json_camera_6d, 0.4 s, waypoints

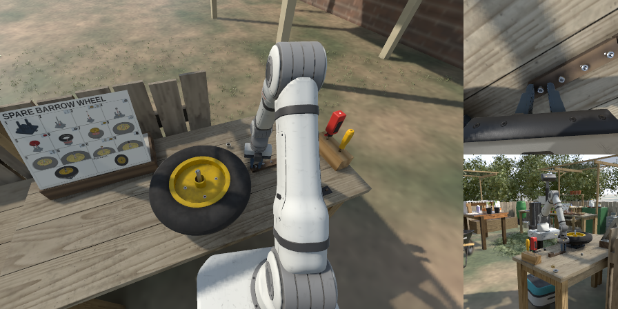R 110 48 919, 0 65 76, 100 7 -6, 23. Base. Head -7 49. Camera 757, 0 -66 -75
{"arm": {"position": [0.110, 0.048, 0.919], "rotation": [0.087, -0.755, 0.651, 0.996, 0.065, -0.057], "gripper": 0.023}, "base": [0.000, 0.000, 0.000], "head": [-0.128, 0.854]}

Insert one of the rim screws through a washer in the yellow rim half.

{"arm": {"position": [0.109, 0.048, 0.918], "rotation": [0.087, -0.755, 0.650, 0.996, 0.065, -0.057], "gripper": 0.010}, "base": [0.000, 0.000, 0.000], "head": [-0.128, 0.854]}
